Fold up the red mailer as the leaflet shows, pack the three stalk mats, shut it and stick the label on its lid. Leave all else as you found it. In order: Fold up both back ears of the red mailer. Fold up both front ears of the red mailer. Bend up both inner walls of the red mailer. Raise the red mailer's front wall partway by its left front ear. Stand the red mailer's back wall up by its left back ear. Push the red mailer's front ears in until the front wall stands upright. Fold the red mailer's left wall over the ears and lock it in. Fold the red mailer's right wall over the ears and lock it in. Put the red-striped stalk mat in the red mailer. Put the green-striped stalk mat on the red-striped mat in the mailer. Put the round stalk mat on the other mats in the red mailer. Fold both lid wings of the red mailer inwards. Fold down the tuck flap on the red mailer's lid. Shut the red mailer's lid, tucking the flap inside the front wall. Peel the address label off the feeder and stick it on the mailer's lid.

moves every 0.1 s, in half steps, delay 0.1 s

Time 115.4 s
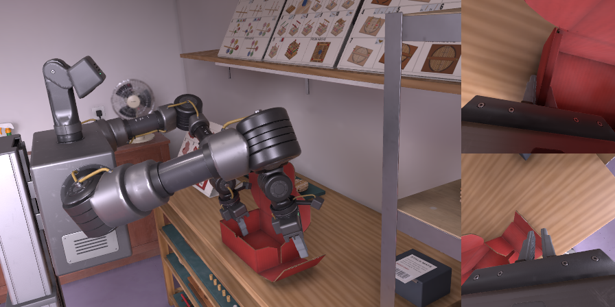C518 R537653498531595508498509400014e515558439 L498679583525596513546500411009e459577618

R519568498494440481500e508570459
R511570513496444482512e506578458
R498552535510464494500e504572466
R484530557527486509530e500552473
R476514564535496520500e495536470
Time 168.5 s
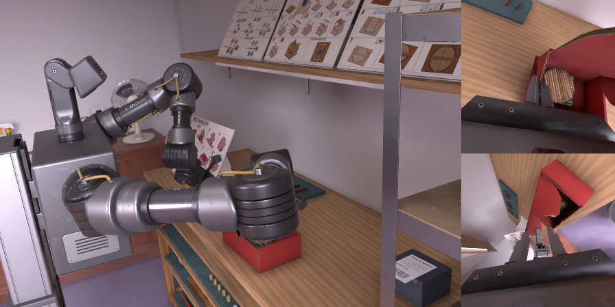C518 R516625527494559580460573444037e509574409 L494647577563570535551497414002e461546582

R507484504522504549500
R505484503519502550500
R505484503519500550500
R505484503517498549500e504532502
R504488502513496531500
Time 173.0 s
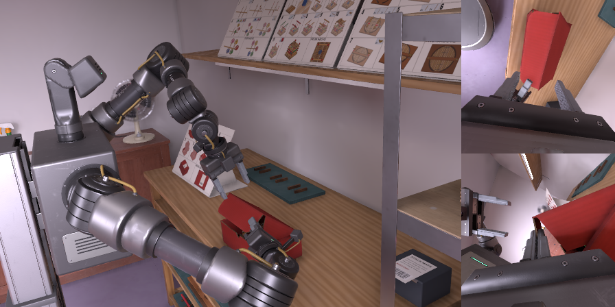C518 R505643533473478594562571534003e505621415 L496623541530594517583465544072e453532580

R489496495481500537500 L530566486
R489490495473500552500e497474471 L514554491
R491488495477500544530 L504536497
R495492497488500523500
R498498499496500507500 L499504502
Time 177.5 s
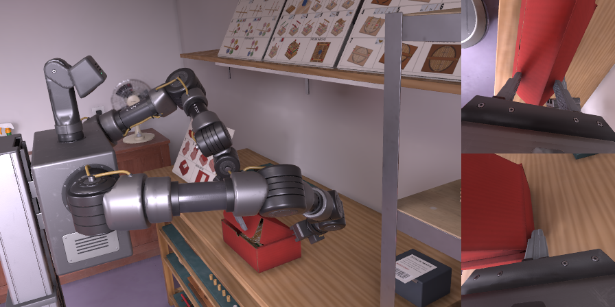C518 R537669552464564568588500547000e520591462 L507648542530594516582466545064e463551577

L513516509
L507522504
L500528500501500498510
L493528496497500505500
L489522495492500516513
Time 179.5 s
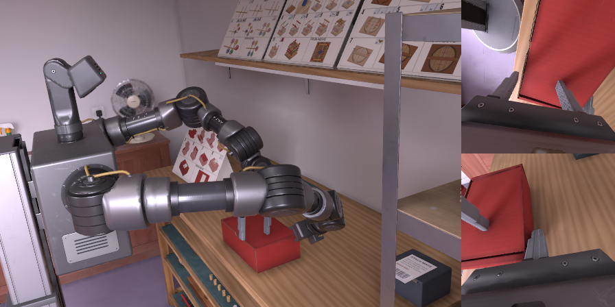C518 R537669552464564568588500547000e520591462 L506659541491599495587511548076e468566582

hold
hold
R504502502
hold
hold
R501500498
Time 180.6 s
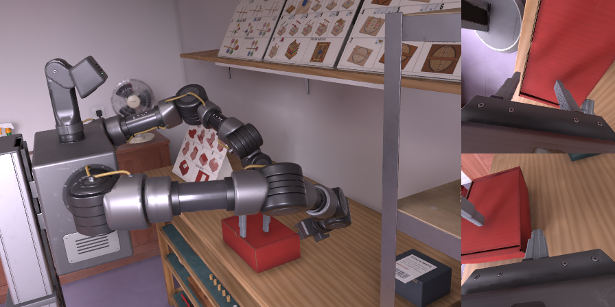C518 R542665549464564568588500547000e520590461 L506656541490599494587511548062e467564582

R544482458513522471500 L502472571493502492500
R544486449514524464500e497486402 L506478584492502489500
R545486438510522463500e491490399 L506480584492502489500
R545484422508522459500e484498395 L504480583494500490500
R543482412504520457500e478494394 L504480581494500490500
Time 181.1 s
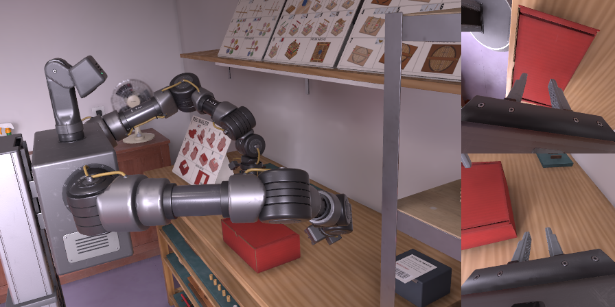C518 R553661537492563578591474531030e519585440 L507649558497599489588508546044e461557601

R544480406500520457500e472488400 L504480583493502487500
R543478403495518457500e468492405 L506480584493502487500
R540480399491516457500e465502410 L506482584492500489500
R542478396488516458500 L506482568493500492500
R541482395483516458500 L502492535
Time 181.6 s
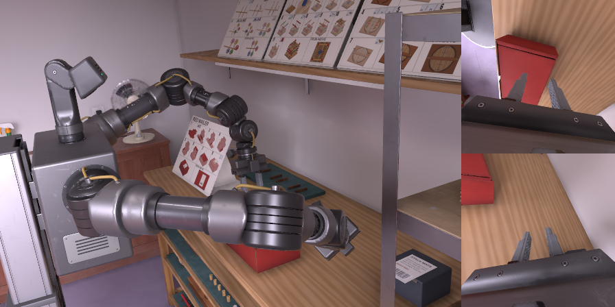C518 R565655510533559574576437517030e512584415 L508643582508598482589501545044e451554621

R541480398481516459500 L500498509501500498500
R540480401478518460500
R539482407477518461500
R536482413474518462500e475498465
R530484432478514468500e484496478
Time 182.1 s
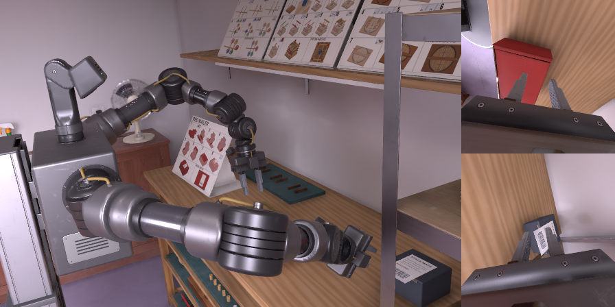C518 R576650484564553555551417521030e503583398 L509643584509598482589500545044e449554624

R516492465e492500489
hold
R500502500500502500500
hold
R499498502500500500500
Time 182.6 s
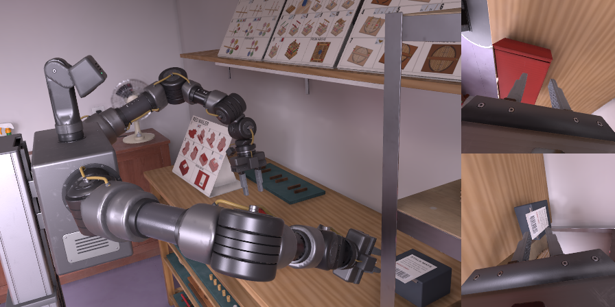C518 R578649477572550548544414525030e500583395 L509643584509598482589500545044e449554624

R502502501
R517528506500504500500
R536556514501508498500
R542556519500508500500
R540536518
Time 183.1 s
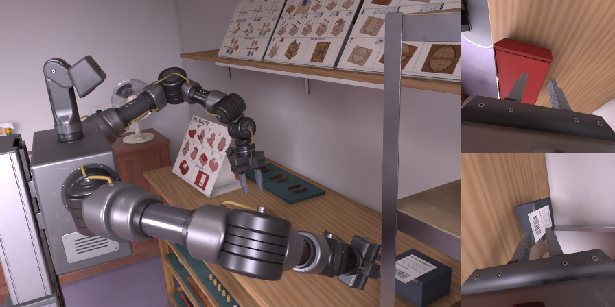C518 R582654479573550546544413524030e504585400 L508643584510598482589500545044e449554624

R536514518
R529504517
R519498512
R509500505
hold
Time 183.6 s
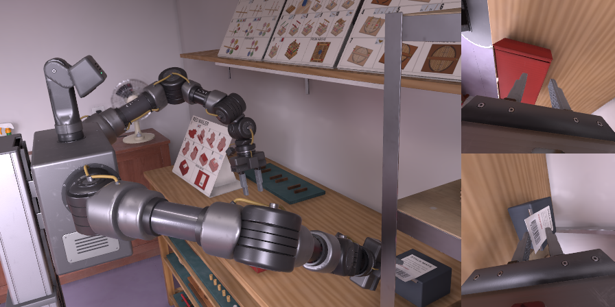C518 R591659483574550545545414523030e509588408 L509643584509598482589500545044e449554624

R500500500
R500500500501500498470
hold
hold
hold
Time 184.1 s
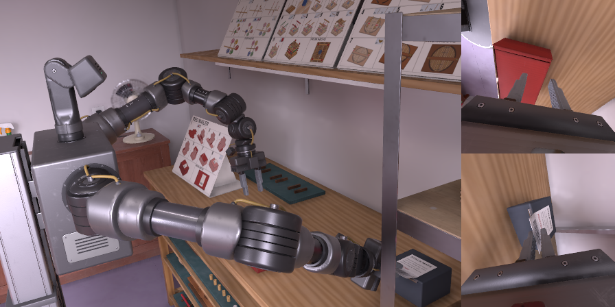C518 R591659483574549545544413523005e509589408 L509643584509598482589500545044e449554624

R498498499
R496480498
R493458496
R485428494e487456477
R483408494
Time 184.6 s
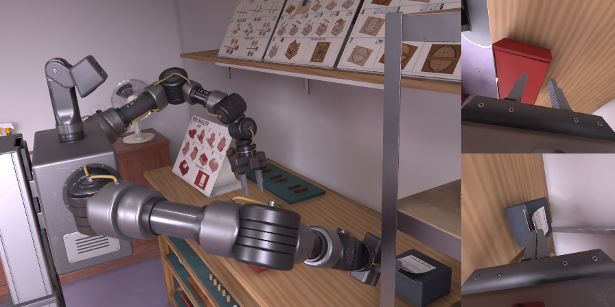C518 R590654483574550545544413523000e508587407 L509643584509598482589500545044e449554624

R489430495
hold
R502498501
hold
hold
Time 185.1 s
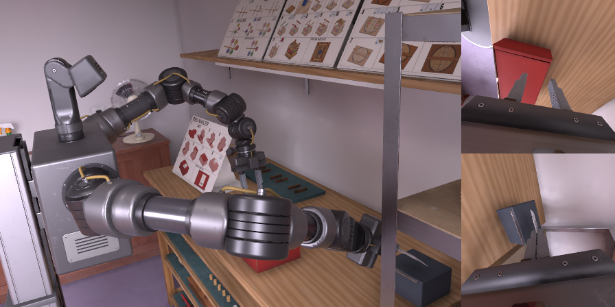C518 R589643482574550545544413523000e505579403 L509643584509598482589500545044e449554624

hold
hold
R497498501
L500500500
hold
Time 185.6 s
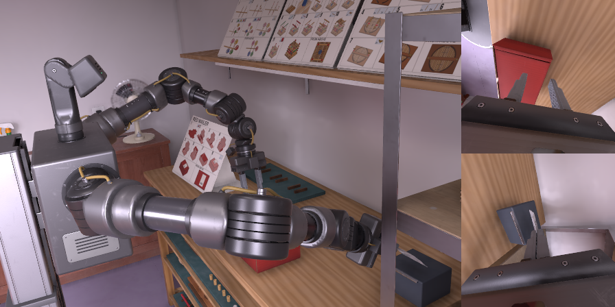C518 R588642482574549545544413523000e505579403 L509643584509598482589500545044e449554624

hold
B496500499
B485500497
B469500495
B458500492
B455500491
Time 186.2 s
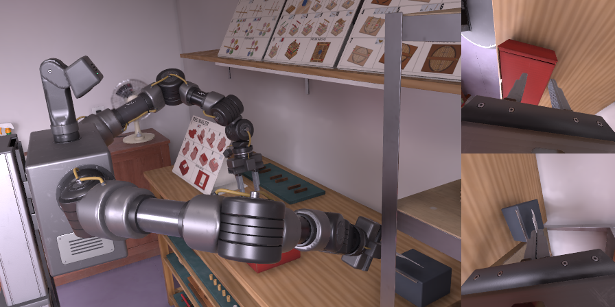C518 R583644479574550545545414523000e498579399 L504644582508598481589501545044e443554621

B460501491
B474500494
hold
hold
hold
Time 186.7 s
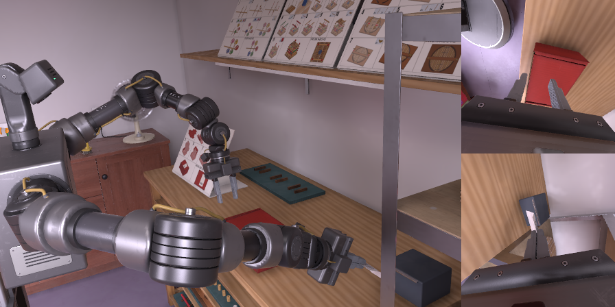C518 R564641466576549543544413521000e480579390 L487642571510598482591499542044e430554613

hold
hold
L496496498
hold
hold
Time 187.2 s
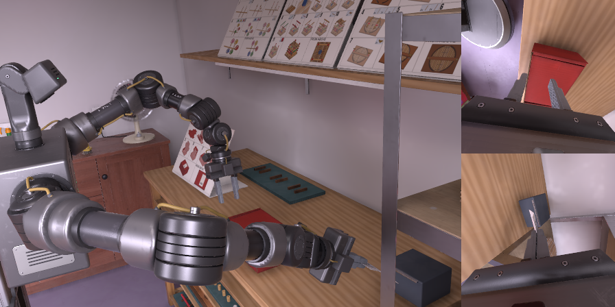C518 R565642467576549543544413521000e480579390 L488642572509598481590500543044e430554614

hold
hold
R466490545
R433484591499500502500
R418480615
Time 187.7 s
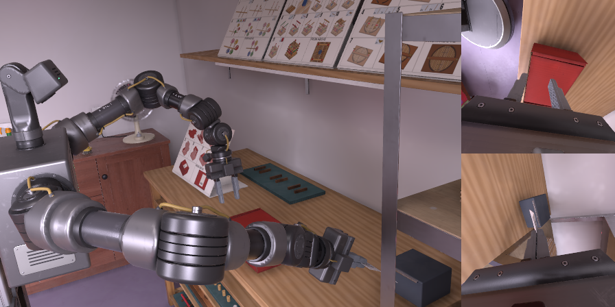C518 R563642470575549543545413522000e481579391 L489643572509598481590500543044e430554614

R418480615499500502500e534470569
R418482615e538468587
R419484614e537464602
R419488614e535468619
R417490617e531466642
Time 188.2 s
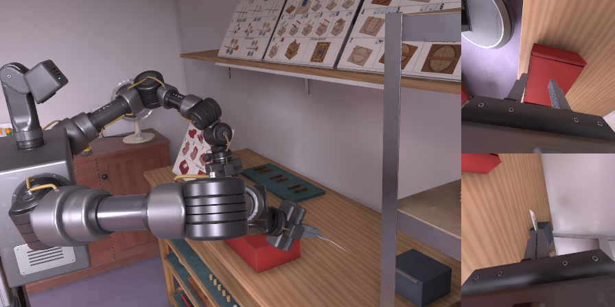C518 R542637500575550543546414522000e490572411 L489643572509598481590500543044e430554614

R417494617499500502500e521464661
R419496618e507466675
R420502616e492478687
R420508616e476492692
R424518614499502497500e460506684
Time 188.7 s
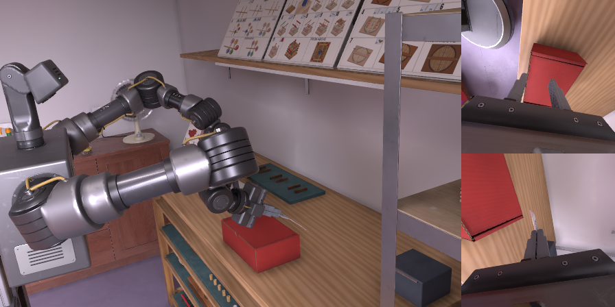C518 R521636530574551544546414522000e494564452 L489643572509598481590500543044e430553614

R430528606e441496672
R452542567e452506619
R477552522 L504500497
R484558492 L532510485502500501500
R481556484 L564520472504500502500
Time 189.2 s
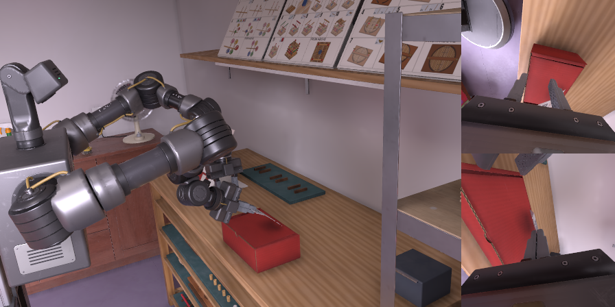C518 R506644551575550543545413522000e484567487 L489643573509598481590500543044e430554614

R482548486 L576526465
R486540493 L577528468502498501500
R488528496 L575530469504498500500
R493518496 L571530462504498500500
L560538452
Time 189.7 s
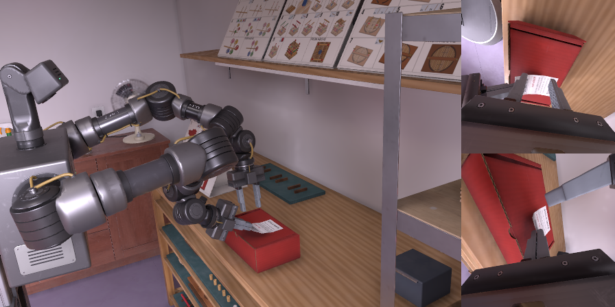C518 R502656549575550543545413522000e484576491 L507649565507598484590500543044e443562594

R499502497 L546542450504500500500
L525530465
hold
L502500501
hold
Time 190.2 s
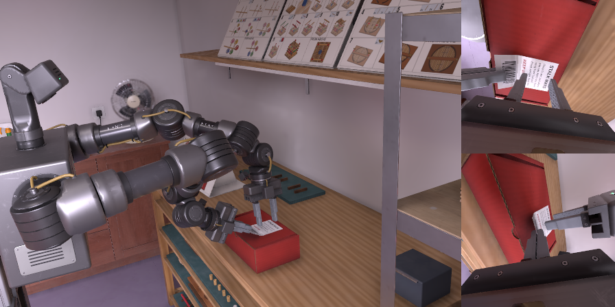C518 R502657548575550543545413522000e484577491 L517657555507599486590500544044e449572575

hold
R500500500
hold
R502502501 L500500500
hold
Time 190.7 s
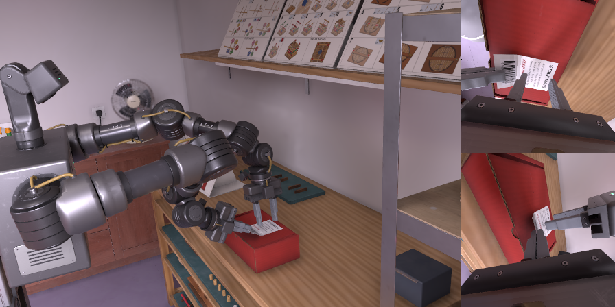C518 R502657548575550543545413522000e483577491 L517657556507599486590500544044e449573575

hold
hold
L500510500
L500520500
L500524500
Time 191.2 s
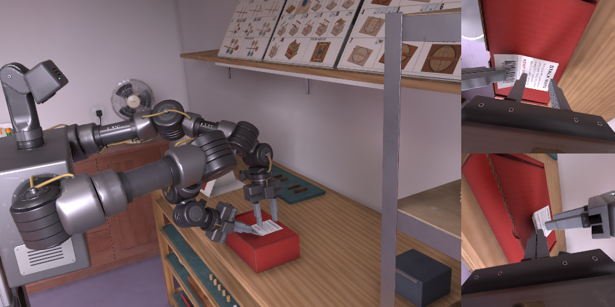C518 R502657549575550543545413522000e484578491 L517657556507599486590500544044e449573575

R500500500500500500514 L500520500
R500494500 L500514500
R500492500
R498494499
R496496498
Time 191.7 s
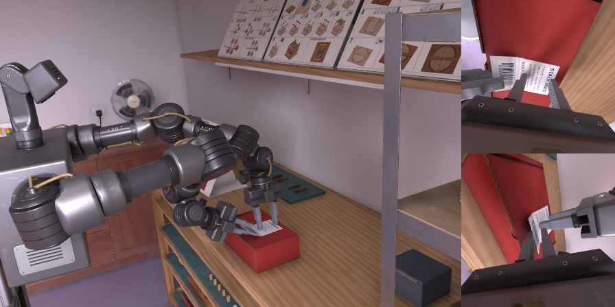C518 R502657549575550543545413522014e484577491 L517660556507599486590500544044e449575574

R491494495e485480520
R483488489e474466534 L500512500
R479482476e471460535 L500500500
R483478458500500500540e474450525 L498490499
R511474427499496506540e510436458 L482488491
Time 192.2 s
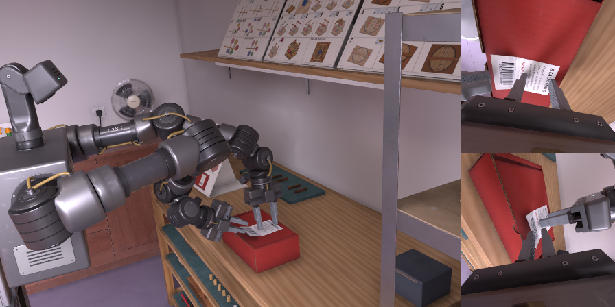C518 R499654546575550543545413522014e480571496 L517660556507599486590500544044e449575574

R538472400499494511540 L466492483
R559470389498496508539 L472504484
R574472387499500502500 L491516491
R579472394501504494500 L501520498
R574472403503506490500 L501514503
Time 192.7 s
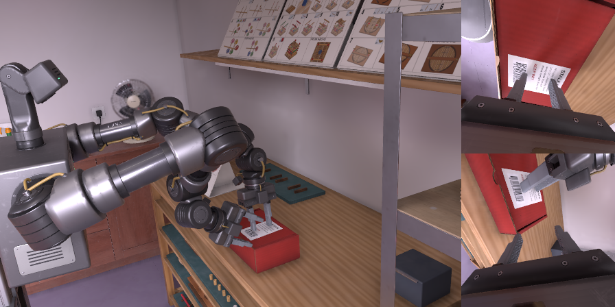C518 R509647522572554544548416524070e491560463 L512660553507599486590499544044e448572580

R548480437502504492500 L499502502
L496488500
R504500500 L481486493e493474514
L465492489
L471504487
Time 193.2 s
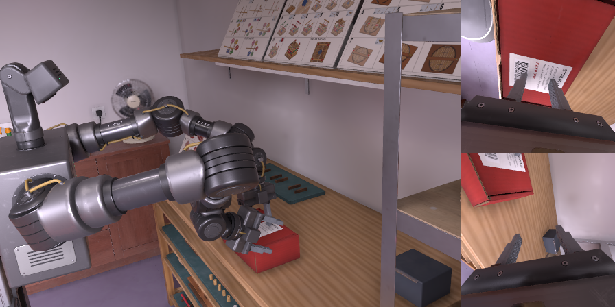C518 R519643508575550543545413522070e494564434 L512659552507599487590499544044e448570581

L488514492
L499520497
L500516500
L500492500
L495468504499500502526
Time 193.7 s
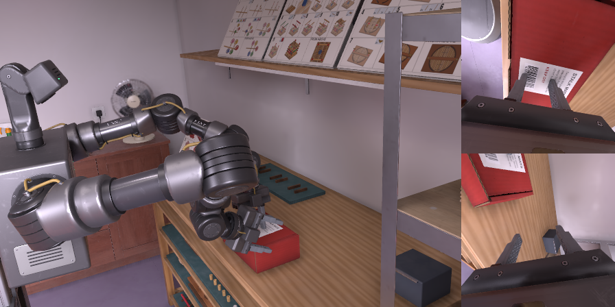C518 R519643508576550543545413522070e494564434 L507660551507599487590499544043e447570584

L479438523
L456422547
L441428571
R497498501 L436446586
L435462591e443460594
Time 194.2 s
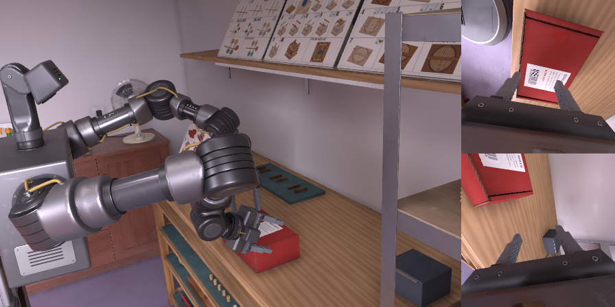C518 R519643508575550543545413522070e494564434 L500646559508599486590499544070e441558596

L436468593499500502500e435462591
L435470592e434468585
L436472589e434476576
L459482558e456486547
L484496523e483494516
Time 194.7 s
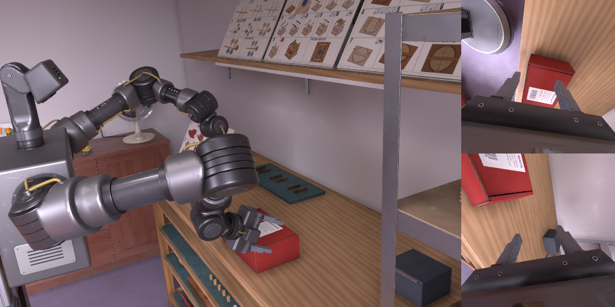C518 R519643508576550543545413522070e494564434 L483637583507599486590499544070e424550619

hold
hold
hold
hold
hold
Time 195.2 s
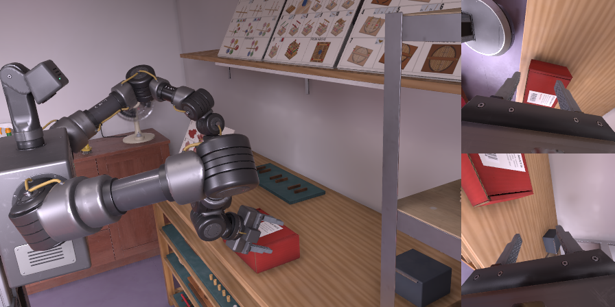C518 R519643508575550543545413522070e494564434 L482637585507599486590500544070e422549621

hold
hold
hold
hold
hold
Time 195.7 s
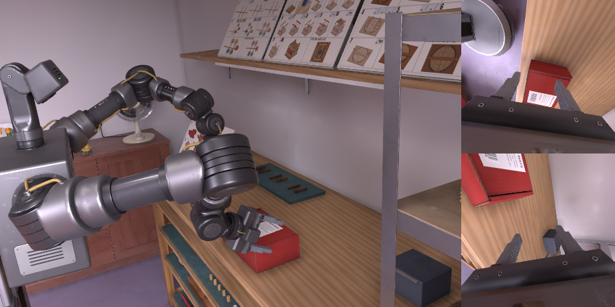C518 R519643508575550543545413522070e494564434 L481637585507599486590500544070e422549621

hold
hold
hold
hold
hold
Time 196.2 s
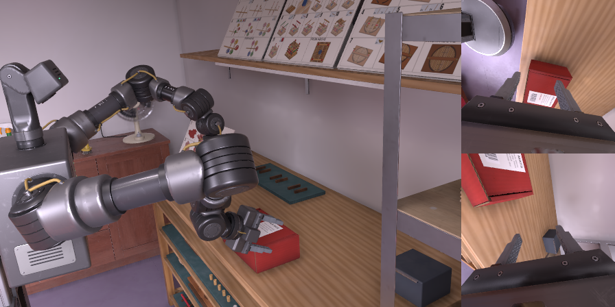C518 R519643508575550543545413522070e494564434 L481637586507599486590500544070e422549621

done
